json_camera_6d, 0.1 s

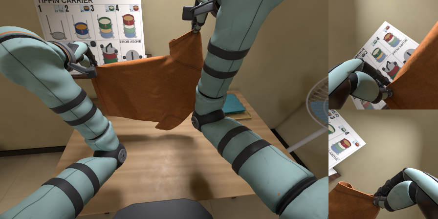R 88 -229 345, -5 20 98, -7 -98 19, 0, tips 14 32 105, 18 41 105, 4 40 106. L -229 -140 400, -5 23 97, 7 97 -22, 0, tips 12 -31 105, 19 -43 106, 2 -42 106. Base. Head -5 42. Camera 1416, 1 -69 -73
{"right": {"position": [0.088, -0.229, 0.345], "rotation": [-0.996, 0.060, -0.065, -0.071, -0.979, 0.192], "gripper": 0.000, "thumb": [0.014, 0.032, 0.105], "index": [0.018, 0.041, 0.105], "middle": [0.004, 0.040, 0.106]}, "left": {"position": [-0.229, -0.140, 0.400], "rotation": [0.996, -0.060, 0.062, 0.073, 0.972, -0.223], "gripper": 0.000, "thumb": [0.012, -0.031, 0.105], "index": [0.019, -0.043, 0.106], "middle": [0.002, -0.042, 0.106]}, "base": [0.000, 0.000, 0.000], "head": [-0.088, 0.733]}

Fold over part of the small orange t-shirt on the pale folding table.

{"right": {"position": [0.088, -0.229, 0.345], "rotation": [-0.996, 0.060, -0.064, -0.071, -0.979, 0.191], "gripper": 0.000, "thumb": [0.014, 0.045, 0.100], "index": [0.017, 0.035, 0.103], "middle": [0.004, 0.034, 0.103]}, "left": {"position": [-0.229, -0.139, 0.401], "rotation": [0.996, -0.061, 0.064, 0.074, 0.973, -0.220], "gripper": 0.000, "thumb": [0.015, -0.053, 0.096], "index": [0.016, -0.027, 0.098], "middle": [0.004, -0.034, 0.101]}, "base": [0.000, 0.000, 0.000], "head": [-0.088, 0.733]}
